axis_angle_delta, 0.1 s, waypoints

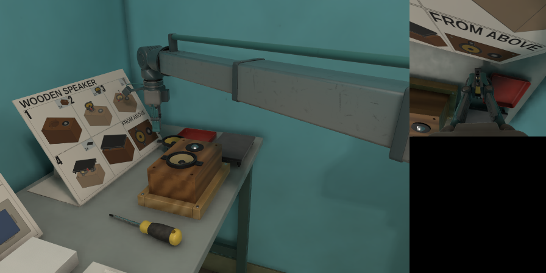R 942 -534 94, 0 0 -100, 28 -96 0, 7. Base. Camera 438 286 466, 34 -85 -40, -93 -37 -1

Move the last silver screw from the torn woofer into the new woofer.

position: 0.0 0.0 -1.5; gripper: 0.5
base: 0.0 0.0 0.0
